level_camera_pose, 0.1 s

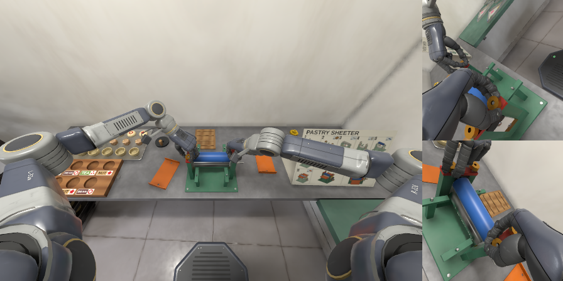R 98 513 352, 0 100 -2, -52 1 85, 4, tips 17 39 123, 22 49 122, 8 68 126, -10 43 56, -22 42 51. L -102 511 360, 1 100 0, -94 1 35, 18, tips 14 -31 124, 25 -62 125, 6 -65 126, -10 -43 56, -22 -42 51. Base. Head 0 48. Camera 1529, 0 74 67, 100 0 0
R524628338500600498448501585004t500500500i500500500m500500500r500500500l500500500 L475628340501600500406501535018t500500500i500500500m500500500r500500500l500500500 B500500500 E500500

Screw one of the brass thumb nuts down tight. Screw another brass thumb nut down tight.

R526628340500600500483500599000t500521491i499496499m497481493r500501500l501499500 L474628341500600500424500565003t503468486i496516494m499519491
